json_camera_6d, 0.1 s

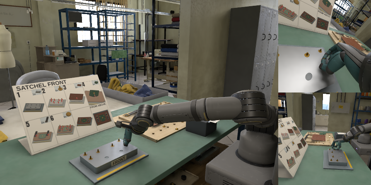R -60 212 877, -34 90 27, -6 -31 95, 0, tips 14 31 90, 16 45 92, 5 36 56. Base. Camera 450, -1 -97 -24
{"arm": {"position": [-0.060, 0.212, 0.877], "rotation": [-0.937, -0.309, -0.162, -0.062, -0.308, 0.949], "gripper": 0.000, "thumb": [0.014, 0.031, 0.090], "index": [0.016, 0.045, 0.092], "middle": [0.005, 0.036, 0.056]}, "base": [0.000, 0.000, 0.000]}

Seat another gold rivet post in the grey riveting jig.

{"arm": {"position": [-0.061, 0.213, 0.879], "rotation": [-0.937, -0.309, -0.162, -0.063, -0.308, 0.949], "gripper": 0.000, "thumb": [0.015, 0.033, 0.089], "index": [0.017, 0.043, 0.090], "middle": [0.005, 0.036, 0.057]}, "base": [0.000, 0.000, 0.000]}
